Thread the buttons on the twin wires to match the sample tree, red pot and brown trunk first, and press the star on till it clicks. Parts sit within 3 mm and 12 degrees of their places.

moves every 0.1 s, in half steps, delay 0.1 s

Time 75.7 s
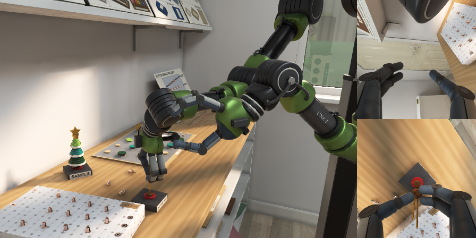C515 R485598442499600504550504414008t500488628i512513631m488513631e559532483 L503543392404513475513599503053t500535645i512465646m488465646e626563424

hold
Rt500504498i500497499m500497499
R502500502t500501500i500499500m500499500
Rt500499500i500501500m500501500
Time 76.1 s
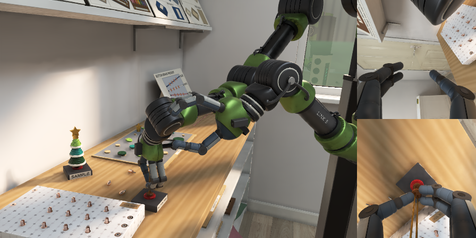C515 R485602442499600503550504414008t500488628i512513631m488513631e558532482 L503543392404513475513599503053t500535645i512465646m488465646e626563424

Rt500497500i500502500m500502500
Rt500496500i500504500m500504500
Rt500494501i500506500m500506500
Rt500495501
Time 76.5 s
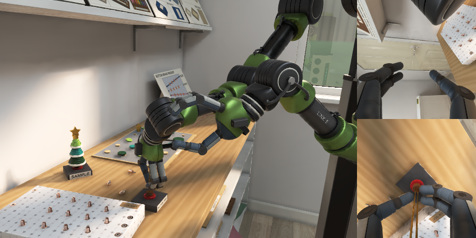C515 R485602442499600503550504414012t500486628i512514631m488515631e558532482 L503543392404513475513599503053t500535645i512465646m488465646e626563424

Rt500496501
hold
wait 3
Rt500497503i500502502m500502502
Rt500485512i500514511m500513511
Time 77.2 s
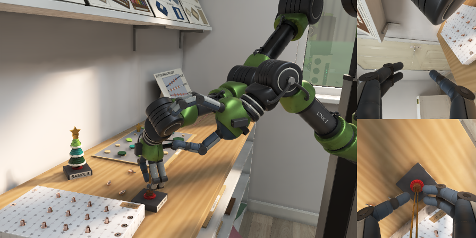C515 R485602442499600503550504414022t500480629i512519631m488519631e558532482 L503543392404513475513599503053t500535645i512465646m488465646e626563424

Rt500466518i500534517m500533517
Rt500454513i500542514m500542514
Rt500461504i500537505m500537505
Rt500478499
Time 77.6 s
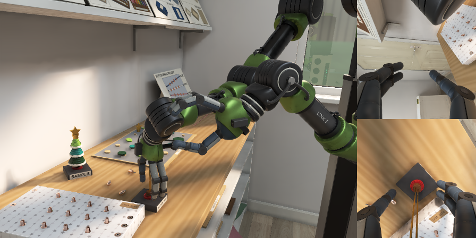C515 R485602442499600503550504414098t500441648i512556649m488555649e558532482 L503543392404513475513599503053t500535645i512465646m488465646e626563424

Rt500490498i500513498m500513498
hold
hold
R502486502t500502500i500498500m500499500
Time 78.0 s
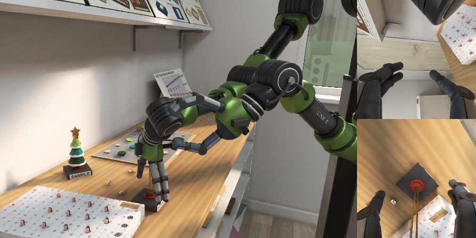C515 R485602442499600503550504414126t500425646i512574647m488573647e558532482 L503543392404513475513599503053t500535645i512465646m488465646e626563424

R502472502t500507503i500494502m500494502
R502446502498500498500t500507500i500493500m500493500
R502422504t500511499i500489499m500490499
R502400504496500498500i500491499m500492499
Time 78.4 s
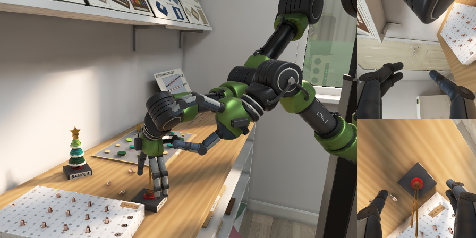C515 R485597442499600503550503414118t500432647i512567648m488567648e559533483 L503543392404513475513599503053t500535645i512465646m488465646e626563424

R502390504496500498500t500509499i500490499m500491499
R503388512496500498500t500511500i500489500m500489500
R502396526t500512500i500489500m500489500
R505426562498500498500t500512500i500488500m500489500
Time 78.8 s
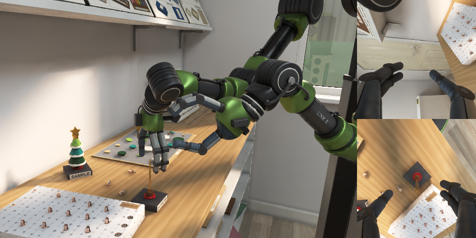C515 R485580443500600501550501414092t500445646i512554647m488555647e559534484 L503543392404513475513599503053t500535645i512465646m488465646e626563424

R506462598t500511500i500489500m500489500
R508496626500498500500t500502500i500498500m500498500
R507516636500498500500t500508500i500494500m500494500
R507526638t500501500i500499500m500500499
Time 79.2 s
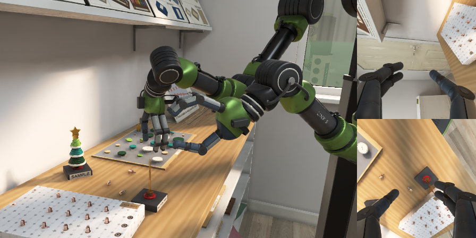C515 R486574458500600500551500414073t500455646i512544647m488545647e561540491 L503543392404513475513599503053t500535645i512465646m488465646e626563424

R507532638t500506500i500495500m500495500
R507534638502498500500t500501500i500498500m500497500
R509534638t500505500i500497500m500496500
R509534638t500499500i500500499m500499500
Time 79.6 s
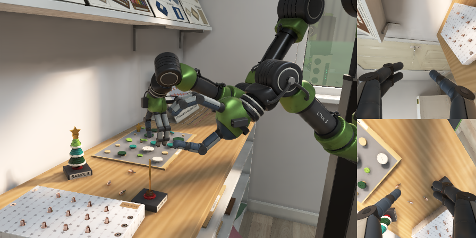C515 R486579480500600500552500414065t500459646i512540647m488541647e566549504 L503543392404513475513599503053t500535645i512465646m488465646e626563424

R509534638500498500500t500499500i500500499m500499500
R507536638i500501500
R507534638500498500500
R507534638
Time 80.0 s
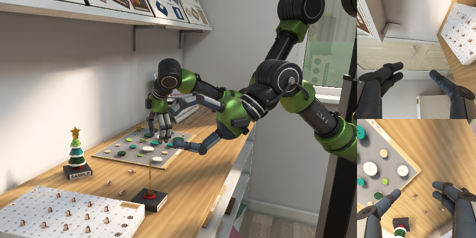C515 R487585502500600499553499415064t500459646i512540646m488540647e572555515 L503543392404513475513599503053t500535645i512465646m488465646e626563424

R507534638i500499500
R507536638502498502500
R507534636
R509534636
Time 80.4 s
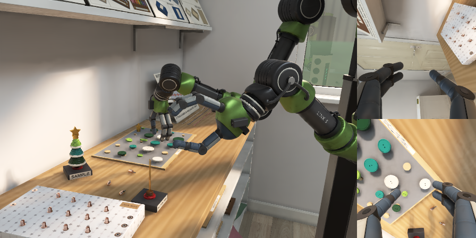C515 R488591524500600499553499415064t500459646i512540646m488540647e578558524 L503543392404513475513599503053t500535645i512465646m488465646e626563424

R509534636500498500500t500501500i500499500m500499500
R507534638
R507536636
R509536636
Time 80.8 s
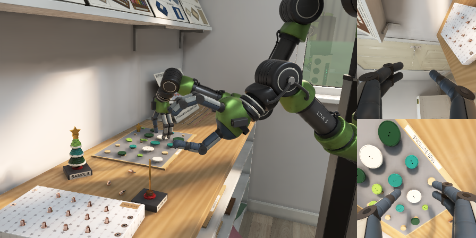C515 R489596546501600499554499416063t500459646i512540646m488539647e582560530 L503543392404513475513599503053t500535645i512465646m488465646e626563424

R508534634502498502500
R508532626
R507526614
R505520588
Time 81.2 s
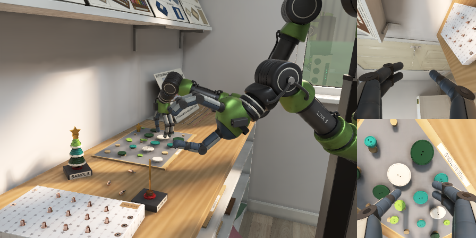C515 R489602567501600499555499416063t500460646i512539646m488539647e582560536 L503543392404513475513599503053t500535645i512465646m488465646e626563424

R505514562
R503508534
hold
hold
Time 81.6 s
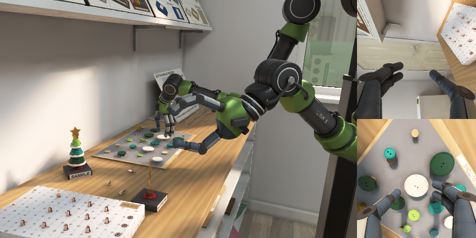C515 R490605577500600500555500417063t500460646i512539646m488539647e582560539 L503543393404513475513599503053t500535645i512465646m488465646e626563424

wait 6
R502498498
hold
hold
R502504498
R504510498
R504520498
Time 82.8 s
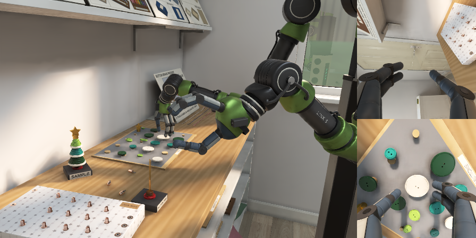C515 R490605577500600500555500416063t500460646i512539646m488539647e582560539 L503543392404513475513599503053t500535645i512465646m488465646e626563424

R504526498500498500500t500501500i500499500m500499500
R502526498
R502520498
R502512498
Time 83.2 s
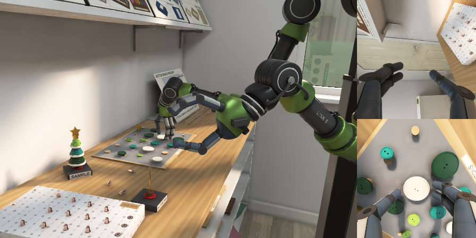C515 R490608577500600500556500417062t500460646i512539646m488539647e582560539 L503543392404513475513599503053t500535645i512465646m488465646e626563424

hold
hold
hold
Rt500505500i500495500m500495500
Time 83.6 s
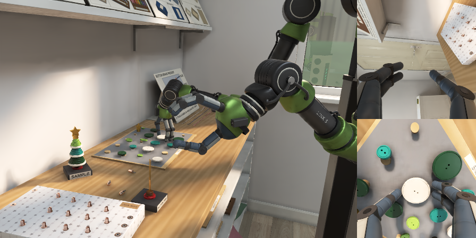C515 R490610577500600500556500417061t500460646i512539646m488539647e583560539 L503543392404513475513599503053t500535645i512465646m488465646e626563424

hold
Rt500505500i500495500m500495500
Rt500502500i500495500m500495500
Rt500503500i500498500m500498500
Rt500510498i500494499m500494499
Rt500517496i500490498m500489498
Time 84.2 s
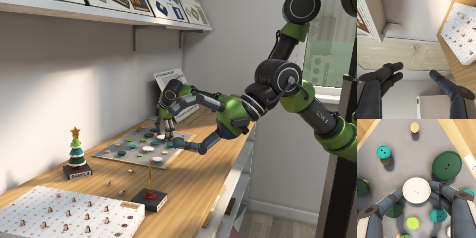C515 R490610577500600500556500417053t500464646i512534647m488534647e583560539 L503543392404513475513599503053t500535645i512465646m488465646e626563424

Rt500518495i500488497m500487497
Rt500517496i500486497m500486497
Rm500485497
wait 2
R502488500
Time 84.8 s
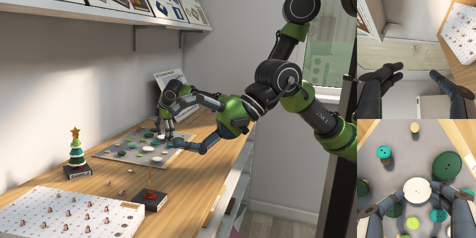C515 R490610577500600500556500417050t500467645i512534646m488534647e583560539 L503543392404513475513599503053t500535645i512465646m488465646e626563424

R502476496
R500462474500502500500
R496454446500504500500
R493454412500506500500
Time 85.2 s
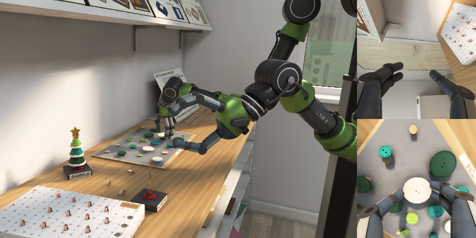C515 R490606575500600500555500417050t500467645i512534646m488534647e583560538 L503543393404513475513599503053t500535645i512465646m488465646e626563424

R491458388500506500500
R490462372500508500500
R490464366500508500500
R490464366500508500500
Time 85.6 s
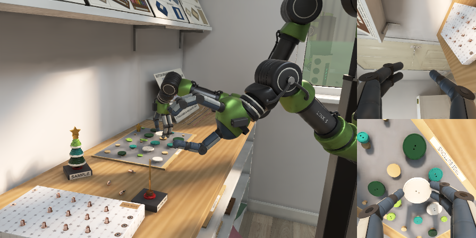C515 R488600557500600500552500415050t500467645i512534646m488534647e582560534 L503543392404513475513599503053t500535645i512465646m488465646e626563424

R490464366500508500500
R490464366498508500500
R487464365498508500500
R489466364498508498500
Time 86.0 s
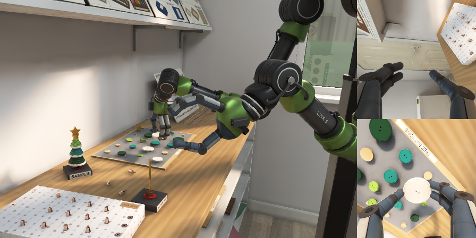C515 R486594536500600501548501412050t500467645i512534646m488534647e579559528 L503543392404513475513599503053t500535645i512465646m488465646e626563424

R490466366
R490466366498506500500
R490464366500508500500
R489464364500508500500
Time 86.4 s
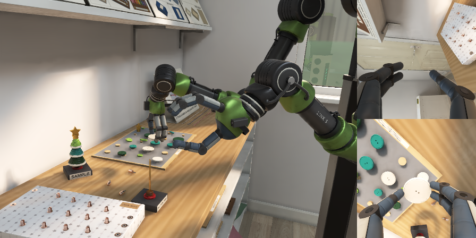C515 R484589514500600500545500411050t500467645i512534646m488534647e573556521 L503543392404513475513599503053t500535645i512465646m488465646e626563424

R490464366500508500500
R490464366498508500500
R490464366498508500500
R490464366498508500500
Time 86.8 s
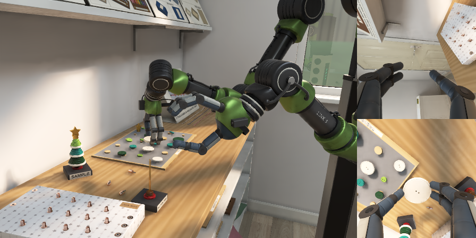C515 R482584492500600500541501409050t500467645i512534646m488534647e566551511 L503543392404513475513599503053t500535645i512465646m488465646e626563424

R490464366498508500500
R490464366500508500500
R490466366500508500500
R490468366500508500500
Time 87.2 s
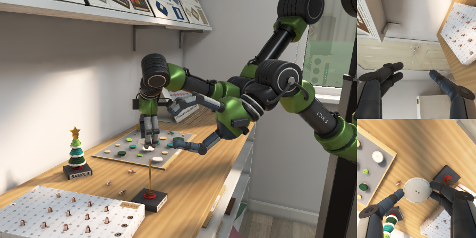C515 R480578470500600501536501407050t500467645i512534646m488534647e559543500 L503543392404513475513599503053t500535645i512465646m488465646e626563424

R490472368498506500500
R490482376498506500500
R491494390498506500500
R495504416
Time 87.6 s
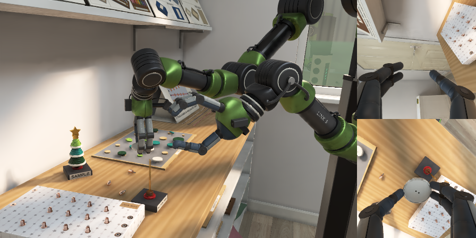C515 R478575449500600501533501405050t500467645i512534646m488534647e552530486 L503543392404513475513599503053t500535645i512465646m488465646e626563424

R498508444498504500500
R500508472
R501504490
hold
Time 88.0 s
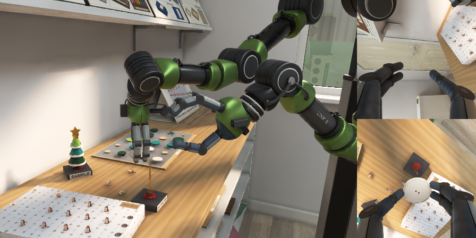C515 R477576440500600500531500405050t500467645i512534646m488534647e549519479 L503543392404513475513599503053t500535645i512465646m488465646e626563424

hold
hold
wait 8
R504498504
hold
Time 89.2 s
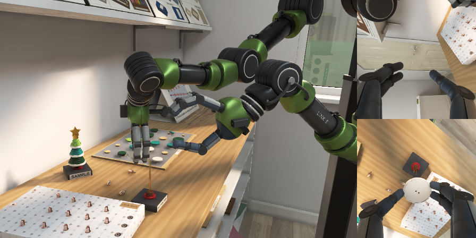C515 R477576439500600500531500405050t500467645i512534646m488534647e549518478 L503543392404513475513599503053t500535645i512465646m488465646e626563424

hold
R502496504
hold
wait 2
R504498504
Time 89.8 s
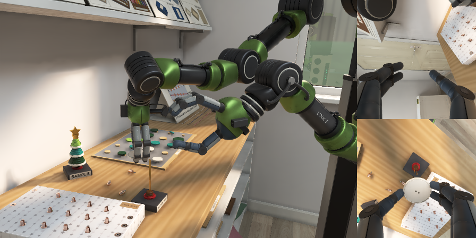C515 R477576440500600500531500405050t500467645i512534646m488534647e549519479 L503543392404513475513599503053t500535645i512465646m488465646e626563424

R506498504
R510498505
R515498507
R517498507
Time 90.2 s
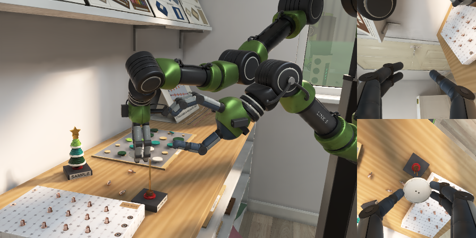C515 R478576440500600500531500405050t500467645i512534646m488534647e550520479 L503543392404513475513599503053t500535645i512465646m488465646e626563424

R517500507
R515498507
R515498507
R517498507
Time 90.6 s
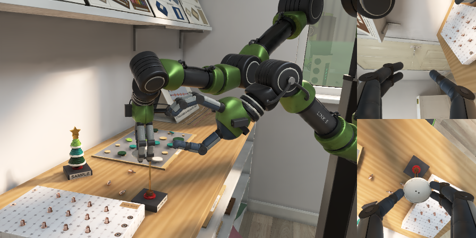C515 R480576441500600500531500405050t500467645i512534646m488534647e551523480 L503543392404513475513599503053t500535645i512465646m488465646e626563424

R517498507
R517498507
R517498507
R517500507
